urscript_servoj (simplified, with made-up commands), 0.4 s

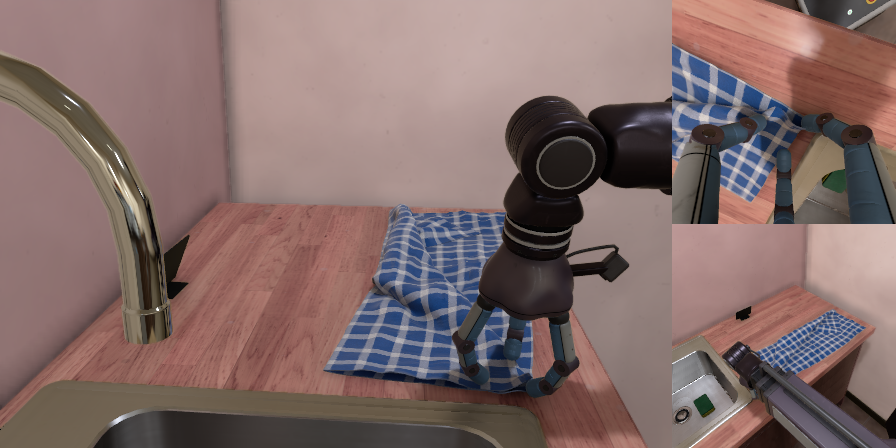R joints 43 17 17 -12 -88 -72, 369 -363 25, -12 -17 -98, 86 48 -19, 45, tips 0 -31 147, 26 15 146, -26 15 147. Torso joints 696. Camera 896 -37 369, -63 -71 -30, -75 66 -1
servoj([0.7433, 0.017, 0.017, -0.2087, -1.5427, -1.2627])
rq_move(175)
set_thumb([0.000, -0.031, 0.147])
set_index([0.026, 0.015, 0.146])
set_middle([-0.026, 0.015, 0.147])
set_torso([0.696])

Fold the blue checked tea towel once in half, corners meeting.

servoj([0.7426, 0.017, 0.017, -0.2098, -1.5430, -1.2622])
rq_move(174)
set_index([0.027, 0.016, 0.146])
set_middle([-0.027, 0.015, 0.147])
set_torso([0.716])
